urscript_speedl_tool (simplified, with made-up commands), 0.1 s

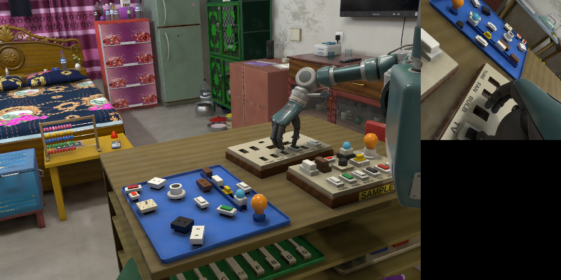R 231 457 1227, 2 100 3, -88 4 -48, 38, tips 16 20 123, 23 73 125, 7 73 125, -10 40 66, -21 39 60. Base. Camera 528, -2 33 94, 100 6 0

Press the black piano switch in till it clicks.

speedl(in_tool([-0.014, 0.001, -0.197, -0.01, 0.03, 0.00]), a=5)
rq_move(160)
set_thumb([-0.010, 0.009, 0.009])
set_index([0.000, 0.000, 0.000])
set_middle([0.000, 0.000, 0.000])
set_ring([0.000, 0.000, 0.000])
set_little([0.000, 0.000, 0.000])
set_base([0.000, 0.000, 0.00])
